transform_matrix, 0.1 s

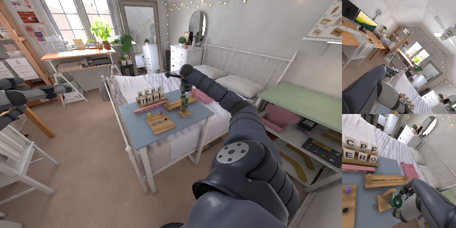R 515 -603 192, -1 0 -100, 55 -84 0, 18, tips 15 24 124, 15 68 125, 6 45 63, -10 41 57, -22 41 52. L 421 -32 490, 48 -87 -11, -88 -48 3, 96, tips 15 12 123, 21 -106 124, 4 -106 125, -13 -107 122, -28 -104 102. Camera 109 -62 585, 54 -56 -64, -72 -69 0
right matrix: 0.836 0.548 -0.006 0.515 0.549 -0.836 0.002 -0.603 -0.004 -0.005 -1.000 0.192; gripper: 0.018; thumb: 0.015 0.024 0.124; index: 0.015 0.068 0.125; middle: 0.006 0.045 0.063; ring: -0.010 0.041 0.057; little: -0.022 0.041 0.052
left matrix: 0.081 -0.876 0.476 0.421 -0.081 -0.482 -0.873 -0.032 0.993 0.032 -0.109 0.490; gripper: 0.096; thumb: 0.015 0.012 0.123; index: 0.021 -0.106 0.124; middle: 0.004 -0.106 0.125; ring: -0.013 -0.107 0.122; little: -0.028 -0.104 0.102

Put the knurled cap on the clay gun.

right matrix: 0.811 0.584 -0.006 0.502 0.584 -0.811 0.002 -0.646 -0.004 -0.005 -1.000 0.206; gripper: 0.003; thumb: 0.016 0.037 0.121; index: 0.017 0.057 0.122; ring: -0.011 0.043 0.056; little: -0.022 0.042 0.051
left matrix: 0.082 -0.875 0.477 0.421 -0.080 -0.482 -0.872 -0.032 0.993 0.033 -0.110 0.490
